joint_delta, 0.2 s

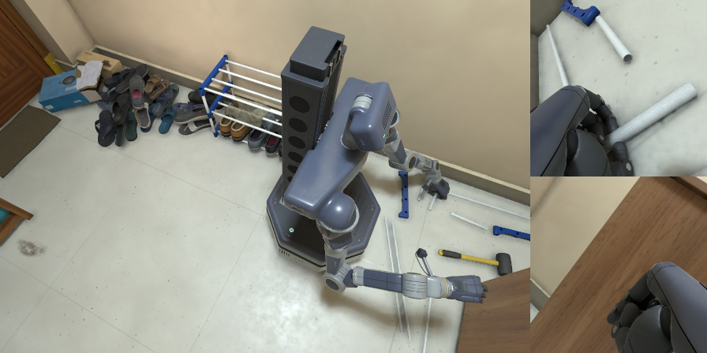R joints 40 29 -32 113 45 -62 -17, 560 -171 509, 57 28 -77, 69 33 64, 0, tips 21 44 81, 18 48 125, 6 43 75, -10 40 66, -22 38 59. L joints 30 38 51 13 15 -33 -93, 509 428 -6, 1 1 -100, -100 9 0, 1, tips 18 -35 105, 19 -60 106, 7 -44 66, -9 -40 59, -21 -40 54. Torso joints 19. Base. Camera 91 -601 1586, -26 40 -88, 88 47 -5

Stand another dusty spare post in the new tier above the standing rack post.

Rt501500500i500500500m500500500r500500501l500500500 L503501499494497504501499t502485491i503515492m500500497r500499498l500499498 B500500500
